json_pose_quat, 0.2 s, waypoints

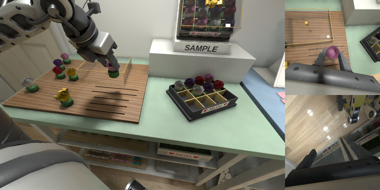R 220 -360 93, 0 0 -100, 0 100 0, 110. L 359 331 152, 50 5 -86, 10 -100 0, 39. Base. Head 32 42. Camera 110 44 342, 62 39 -68, 53 -85 0
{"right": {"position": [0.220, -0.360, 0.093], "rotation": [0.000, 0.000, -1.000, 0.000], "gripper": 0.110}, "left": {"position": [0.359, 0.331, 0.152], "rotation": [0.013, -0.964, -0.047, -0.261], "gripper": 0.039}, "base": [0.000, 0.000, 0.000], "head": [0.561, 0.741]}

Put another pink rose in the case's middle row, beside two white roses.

{"right": {"position": [0.221, -0.360, 0.093]}, "left": {"position": [0.380, 0.283, 0.149], "rotation": [0.012, -0.964, -0.048, -0.261], "gripper": 0.000}}
